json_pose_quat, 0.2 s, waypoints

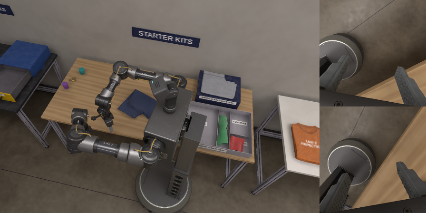R 472 6 233, -4 3 -100, 78 -63 -5, 76. L 559 148 234, -4 2 -100, 77 -63 -5, 76. Base. Camera -95 711 1681, 16 -56 -81, -94 -33 5
{"right": {"position": [0.472, 0.006, 0.233], "rotation": [0.021, -0.903, -0.430, 0.010], "gripper": 0.076}, "left": {"position": [0.559, 0.148, 0.234], "rotation": [0.019, -0.903, -0.428, 0.013], "gripper": 0.076}, "base": [0.000, 0.000, 0.000]}

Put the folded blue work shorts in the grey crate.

{"right": {"position": [0.474, 0.005, 0.232], "rotation": [0.022, -0.903, -0.430, 0.010]}, "left": {"position": [0.561, 0.146, 0.232], "rotation": [0.020, -0.903, -0.428, 0.013]}, "base": [0.006, 0.000, -0.069]}
